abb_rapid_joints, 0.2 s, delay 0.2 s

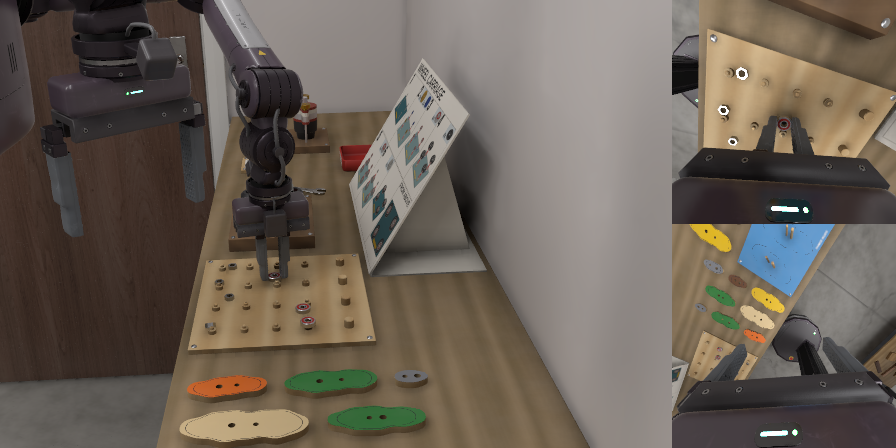R joints 157 54 -139 128 -78 33 -161, 373 -262 312, 0 0 -100, -74 -68 0, 110. L joints 88 41 -118 102 -61 -8 77, 430 190 18, -1 0 -100, 95 31 0, 20. Torso joints 827. Base. Camera 589 -913 571, -5 92 -39, 100 4 -2
T_ROB_R: MoveAbsJ [157.3,54.3,-139.3,128.2,-77.8,32.8,-161.4], vmax, fine, tool0;
T_ROB_R: g_MoveTo 110.0;
T_ROB_L: MoveAbsJ [87.9,40.9,-118.3,102.0,-61.4,-7.5,77.3], vmax, fine, tool0;
T_ROB_L: g_MoveTo 20.3;
Set_torso [827.3];
Set_base [0.0,0.0,0.0];

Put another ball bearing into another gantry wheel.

T_ROB_R: MoveAbsJ [157.4,54.3,-139.3,128.3,-77.9,32.9,-161.3], vmax, fine, tool0;
T_ROB_L: MoveAbsJ [96.1,49.5,-115.7,110.7,-69.1,-3.6,77.4], vmax, fine, tool0;
T_ROB_L: g_MoveTo 13.7;
Set_base [-0.2,0.1,0.0];
